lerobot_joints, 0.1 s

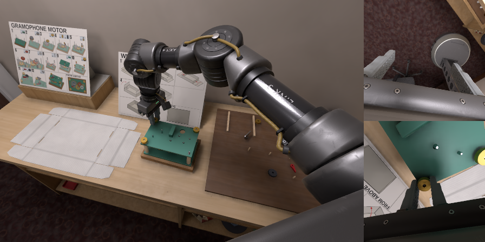R joints 94 -3 -114 54 -72 18 108, 622 -57 114, -1 0 -100, -66 75 1, 23. L joints 3 123 4 139 -68 27 145, 295 458 310, 0 0 -100, 0 -100 0, 110. Torso joints 756. Base. Head -17 48. Camera 125 -23 649, 64 -19 -75, -29 -96 0
{"right_j1.pos": 94.1, "right_j2.pos": -3.3, "right_j3.pos": -114.2, "right_j4.pos": 54.0, "right_j5.pos": -72.2, "right_j6.pos": 17.8, "right_j7.pos": 107.5, "right_grip.pos": 21, "left_j1.pos": 3.5, "left_j2.pos": 122.9, "left_j3.pos": 4.3, "left_j4.pos": 139.2, "left_j5.pos": -68.3, "left_j6.pos": 26.8, "left_j7.pos": 144.7, "left_grip.pos": 100, "t1.pos": 755.6, "forward.pos": 0.0, "left.pos": 0.0, "turn_left.pos": 0.0, "pan.pos": -16.9, "tilt.pos": 48.2}

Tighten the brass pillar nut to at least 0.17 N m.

{"right_j1.pos": 93.2, "right_j2.pos": -3.1, "right_j3.pos": -112.3, "right_j4.pos": 53.0, "right_j5.pos": -73.4, "right_j6.pos": 16.2, "right_j7.pos": 135.2, "right_grip.pos": 15, "left_j1.pos": 3.3, "left_j2.pos": 123.0, "left_j3.pos": 4.4, "left_j4.pos": 139.1, "left_j5.pos": -68.2, "left_j6.pos": 26.8, "left_j7.pos": 144.7, "left_grip.pos": 100, "t1.pos": 756.9, "forward.pos": 0.0, "left.pos": 0.0, "turn_left.pos": 0.0, "pan.pos": -16.9, "tilt.pos": 48.3}
